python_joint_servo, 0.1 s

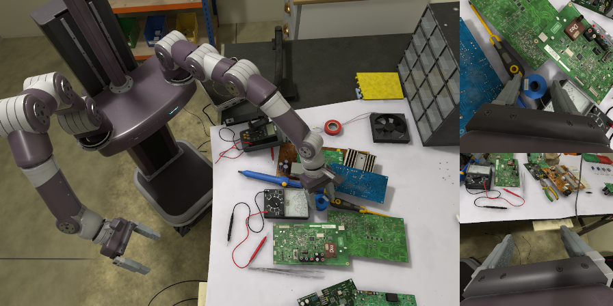R joints 32 15 34 104 96 42 12, 503 -292 912, 69 35 -63, 64 -71 30, 94. L joints 5 79 -11 55 18 32 146, 727 207 795, 46 -13 -88, -26 -96 0, 61. Torso joints 625. Camera 855 -208 1777, -42 29 -86, 69 72 -9
right.servo_j([0.562, 0.270, 0.585, 1.818, 1.680, 0.732, 0.212])
right.gripper.move(0.094)
left.servo_j([0.083, 1.372, -0.189, 0.953, 0.321, 0.551, 2.554])
left.gripper.move(0.061)
torso.move(0.625)

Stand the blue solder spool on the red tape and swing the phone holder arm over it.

left.servo_j([0.083, 1.385, -0.187, 0.942, 0.322, 0.547, 2.553])
